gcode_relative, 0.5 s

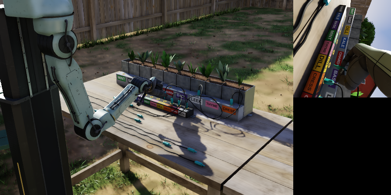R 202 640 83, 56 67 -49, -74 67 6, 1, tips 24 40 128, 25 66 131, 8 54 75, -14 53 67. Base. Camera 981 -863 760, -48 79 -38, 86 51 -3

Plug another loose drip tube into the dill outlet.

G91 G1 X-0.7 Y0.3 Z-17.2 A0.0 B-7.6 C0.0 S0.0
